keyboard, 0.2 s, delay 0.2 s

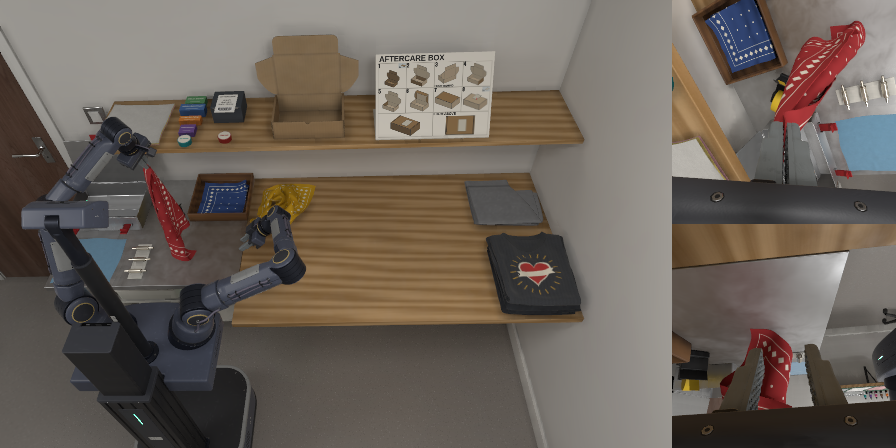R -411 1501 1220, -71 70 1, -2 0 -100, 34. L -693 1128 1279, 0 93 37, -44 33 -83, 2. Base. Camera 2449, -2 75 66, 100 3 0

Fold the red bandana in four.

L> w13 x2 B -14 0 0.0
